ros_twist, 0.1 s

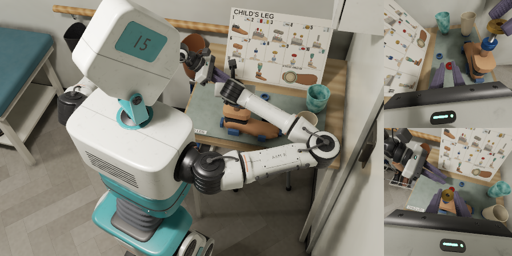R 469 -118 226, 63 24 -74, 35 -94 0, 38. L 569 -52 123, 27 -73 -63, -94 -35 0, 22. Base. Camera -400 -527 1285, 49 35 -80, 51 -86 -7

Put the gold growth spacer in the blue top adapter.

right_twist: {linear: {x: 0.001, y: 0.000, z: -0.018}, angular: {x: 0.00, y: 0.00, z: 0.00}}
right_gripper: {position: 0.033}
left_twist: {linear: {x: 0.000, y: 0.000, z: 0.000}, angular: {x: 0.00, y: 0.00, z: 0.00}}
left_gripper: {position: 0.022}
cmd_vel: {linear: {x: 0.000, y: 0.000}, angular: {z: 0.00}}
